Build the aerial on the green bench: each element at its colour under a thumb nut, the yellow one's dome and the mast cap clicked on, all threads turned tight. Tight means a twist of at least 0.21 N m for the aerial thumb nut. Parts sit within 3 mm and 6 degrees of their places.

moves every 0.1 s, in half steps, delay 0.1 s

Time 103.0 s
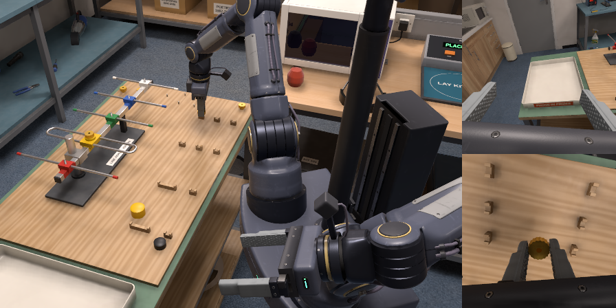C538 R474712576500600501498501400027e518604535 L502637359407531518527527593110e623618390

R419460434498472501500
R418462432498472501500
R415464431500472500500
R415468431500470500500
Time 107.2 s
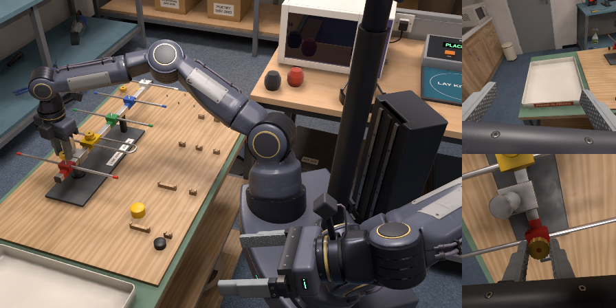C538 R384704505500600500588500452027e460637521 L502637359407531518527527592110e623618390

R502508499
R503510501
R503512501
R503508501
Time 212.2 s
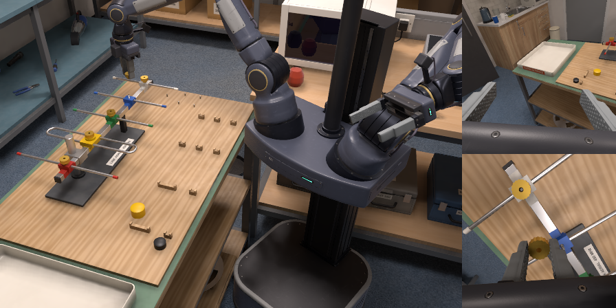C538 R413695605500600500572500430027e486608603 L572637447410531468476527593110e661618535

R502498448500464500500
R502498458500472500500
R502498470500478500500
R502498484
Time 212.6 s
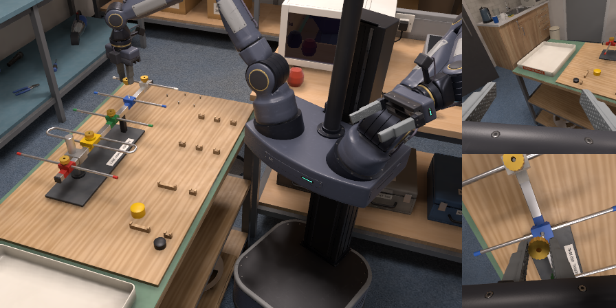C538 R413695595500600500586500449027e486607602 L572637447410531468476527593110e661618535

R503498493500496500500
R502498499
hold
hold
hold
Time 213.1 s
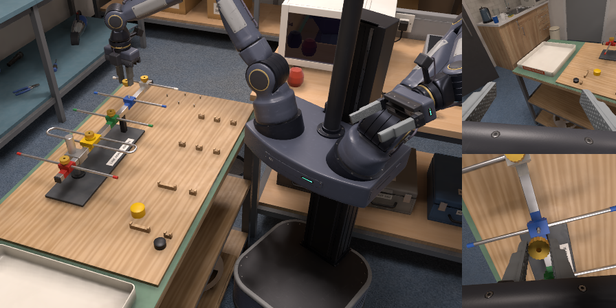C538 R414695594500600500588500452027e486607602 L572637447410531468476527593110e661618535

hold
hold
R503500501
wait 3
R501508502
R502518503
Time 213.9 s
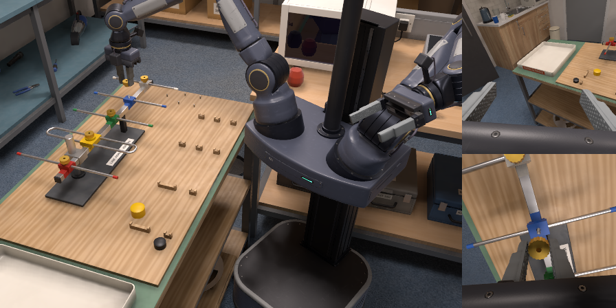C538 R414696594500600500588500452027e486608602 L572637447410531468476527593110e661618535

R505526504
R505524504
R504520502
R501514502e495508510
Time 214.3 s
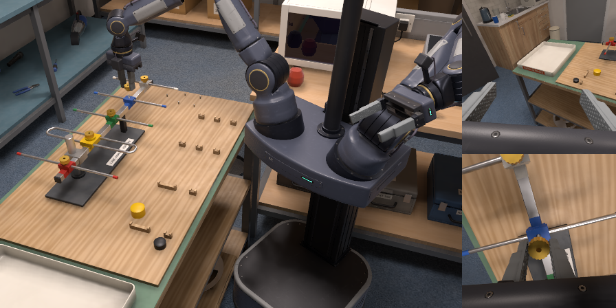C538 R414701595500600500588500452027e485609603 L572637447410531468476527593110e661618535

R499512498
R501510497
R498510494
R498510494
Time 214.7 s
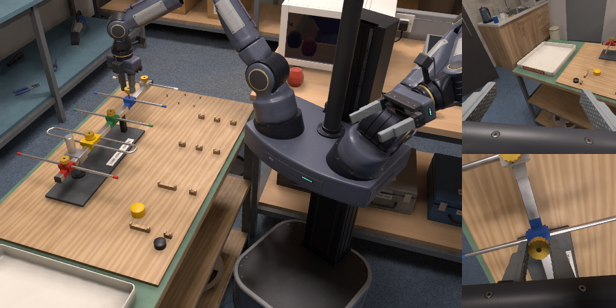C538 R414703595500600500588500452027e484610604 L572637447410531468476527593110e661618535

R498508497
R502508499
R503510501
R503512501
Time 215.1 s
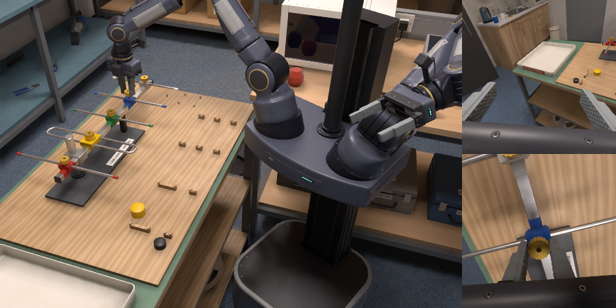C538 R414705594500600500588500452027e483611604 L572637447410531468476527593110e661618535

R503508501
R502502499
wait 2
R502502499500546500500
R502502499500590500500
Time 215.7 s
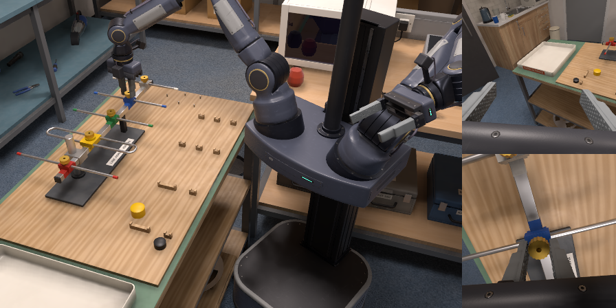C538 R414707594500600500587500450027e482611604 L572637447410531468476527593110e661618535

R502502499500614500500
R502502499500616500500
R502502499500616500500e498496487
R502502499500616500500
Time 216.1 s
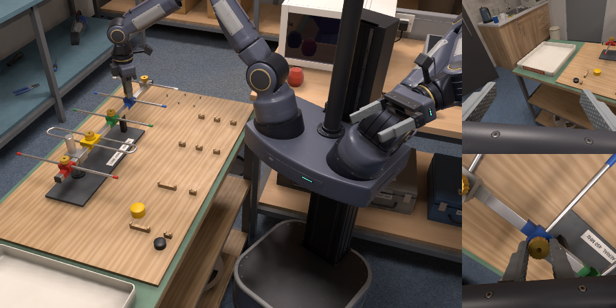C538 R414707595500600500535500406027e482610600 L572637447410531468476527593110e661618535

R502502499500616500500
R502502499500616500500
R502502499500616500500
R502502499500616500500
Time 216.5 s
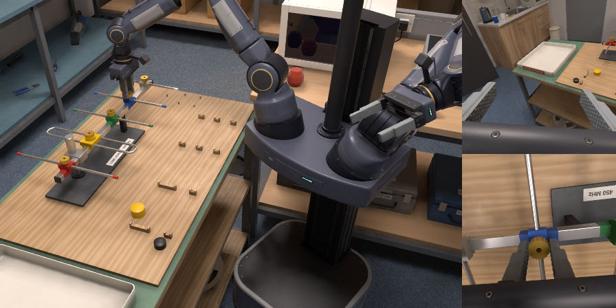C538 R414707595500600500456500410027e481609597 L572637447410531468476527593110e661618535

R502502499500616500500e497496488
R502502499500616500500
R502502499500616500500
R502502499502616499500
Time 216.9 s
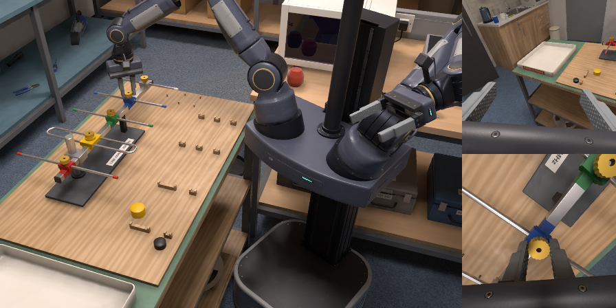C538 R414707595500600499404500470027e481608594 L572637447410531468476527593110e661618535

R502502499502616499500
R502502499500618500500
R501502497500616500500e497498488
R501502497500610500510
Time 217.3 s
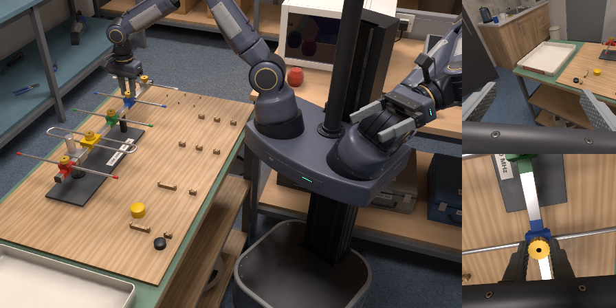C538 R414707595500600500413500549027e480607590 L572637447410531468476527593110e661618535

R502502499500574500500
R502502499500536500500
R502502499500514500500
R502502499500500500500
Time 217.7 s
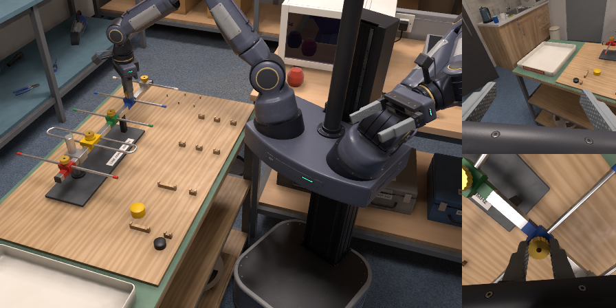C538 R414707595500600500451500587027e480606588 L572637447410531468476527593110e661618535

R499500498500458500500
R502498499500412500500
R502498499500388500500
R502498499500384500500
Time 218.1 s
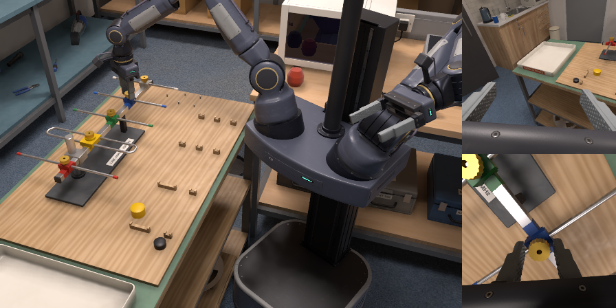C538 R414708594500600500429500570037e480607589 L572637447410531468476527593110e661618535

R500498500500382500500e503506522
R500498500500382500500
R501498502500384500500
R502498499500382500500
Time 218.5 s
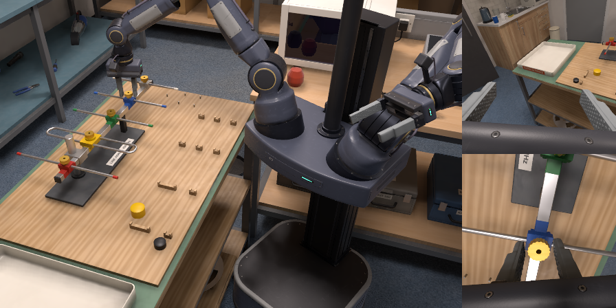C538 R414707595500600500401500484037e480608594 L572637447410531468476527593110e661618535

R502498499499382498500
R502498499499384498500
R503500501500382500500e503508522
R502500499500382500500
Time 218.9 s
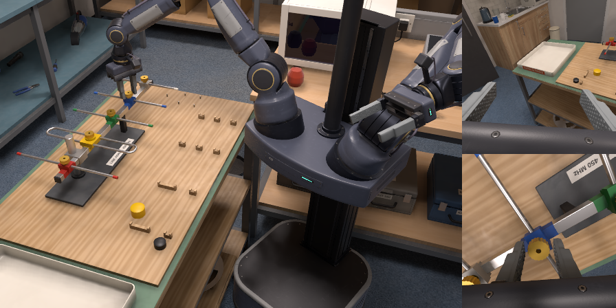C538 R414707595500600500445500416037e481609597 L572637447410531468476527593110e661618535

R502498499500382500500
R500498500500382500500
R501498502500382500500
R502498499500384500500
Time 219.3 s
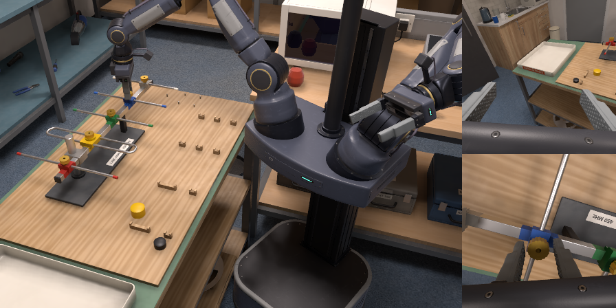C538 R414707595500600500515500401037e481610600 L572637447410531468476527593110e661618535

R502498499500382500500e504510524
R502500499500382500500
R501500502500382500500
R502498499500384500500
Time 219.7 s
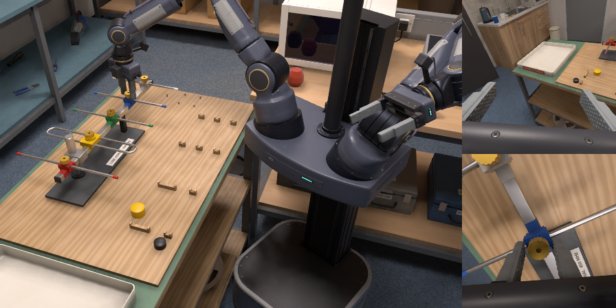C538 R414707595500600500589500454037e482612605 L572637447410531468476527593110e661618535

R502498499500384500500
R502498499500382500500e503514522
R502498499500382500500
R500498500500382500500
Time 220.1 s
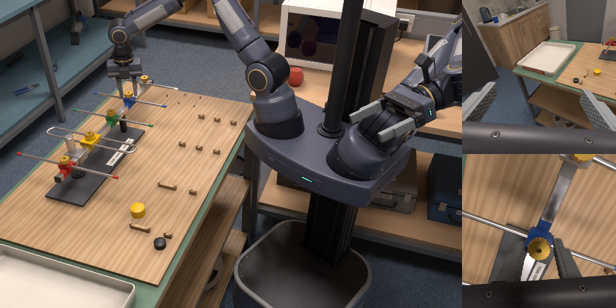C538 R414707595500600500597500524037e483614608 L572637447410531468476527593110e661618535

R502498499500382500500
R502498499500388500478
R502498499500420500500e500514519
R500500500500458500500
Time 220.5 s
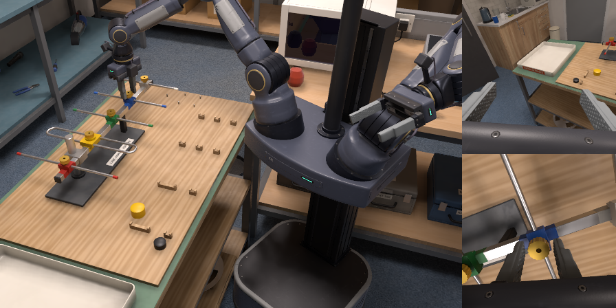C538 R414707595500600500548500588037e483616612 L572637447410531468476527593110e661618535

R500500500500484500500
hold
hold
hold
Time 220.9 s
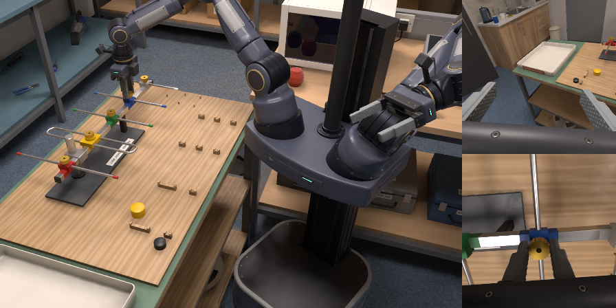C538 R414707595500600500530500595027e483618613 L572637447410531468476527593110e661618535

hold
R502500499500546500500
R502500499500592500500
R502500499500614500500
R502500499500614500500
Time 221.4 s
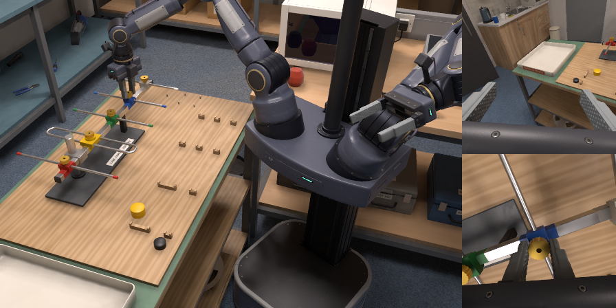C538 R414707595500600500573500568027e483615610 L572637447410531468476527593110e661618535

R502500499500616500500e498488482
R502500499500614500500
R502500499500614500500
R502500499500616500500
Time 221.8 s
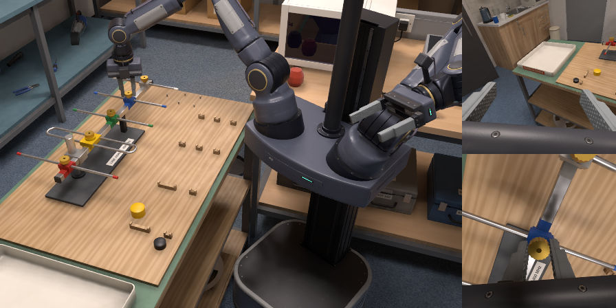C538 R414707595500600500600500504027e483613607 L572637447410531468476527593110e661618535

R502500499500616500500
R502500499500616500500e497494485
R502500499500614500500
R502500499502616499500
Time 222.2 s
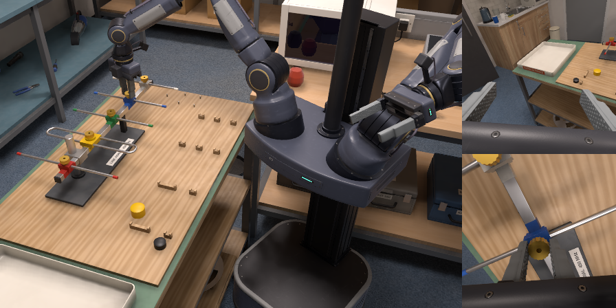C538 R414707595500600500571500430027e482611603 L572637447410531468476527593110e661618535

R502500499502616499500
R502500499500616500500
R502500499500614500500
R502500499500614500500e497496488
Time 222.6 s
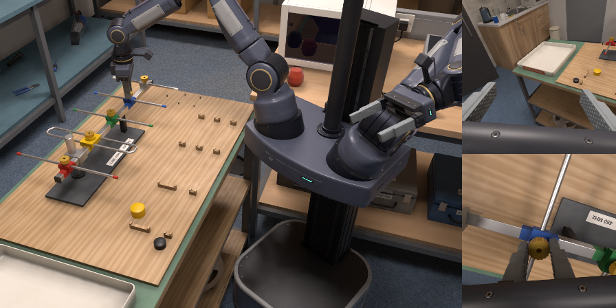C538 R414707595500600500497500400027e481610599 L572637447410531468476527593110e661618535

R502500499500614500500
R502500499500616500500
R502500499502618499500
R502500499502616499500
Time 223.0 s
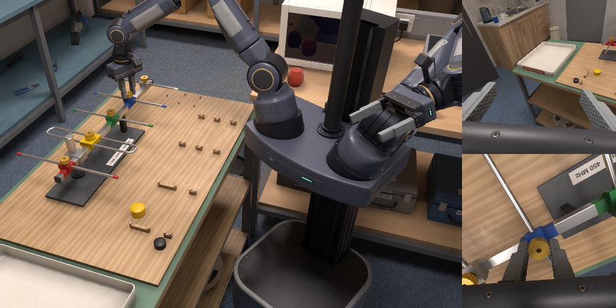C538 R414707595500600500419500442027e481608595 L572637447410531468476527593110e661618535

R502500499500616500500e497498488
R502500499500614500500
R502500499500614500500
R502500499500614500500
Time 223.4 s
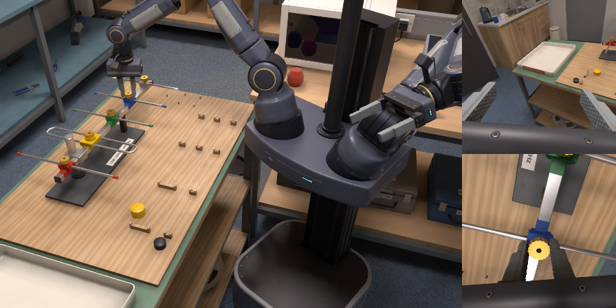C538 R414707595500600500402500520027e480607592 L572637447410531468476527593110e661618535

R502500499500616500500
R502500499500608500510
R502500499500574500500
R502500499500534500500
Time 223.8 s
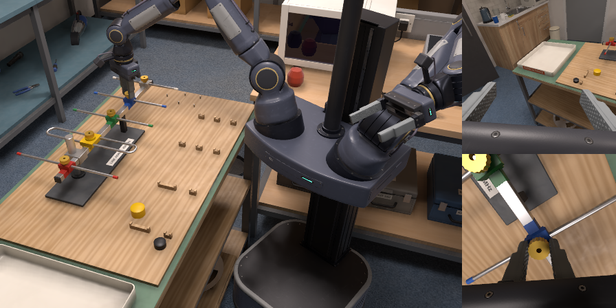C538 R414707595500600500436500577027e480607589 L572637447410531468476527593110e661618535

R502500499500512500500e499502506
R500498500500498500500
R501498502500456500500
R502498499500412500500
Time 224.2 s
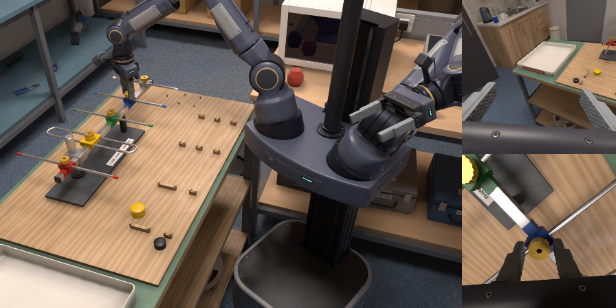C538 R414707595500600500434500575037e480607589 L572637447410531468476527593110e661618535

R502498499500388500500
R500498500500384500500
R500498500500382500500
R502500499500382500500e503506522
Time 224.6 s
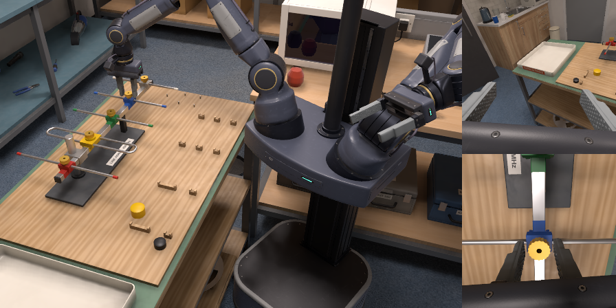C538 R414707594500600500401500514037e480607591 L572637447410531468476527593110e661618535

R502500499500382500500
R501498502500382500500
R502498499500384500500
R502498499500382500500
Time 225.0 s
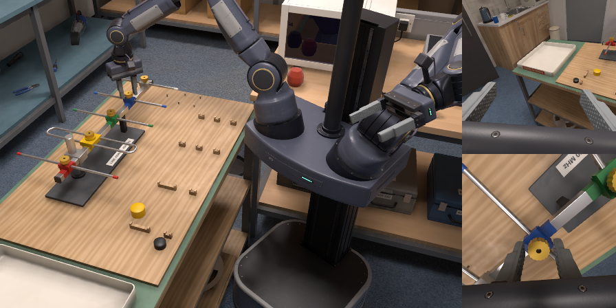C538 R414707595500600500429500429037e481608596 L572637447410531468476527593110e661618535

R502500499500380500500
R500498500500384500500e503508522
R502500499500382500500
R503498501500382500500
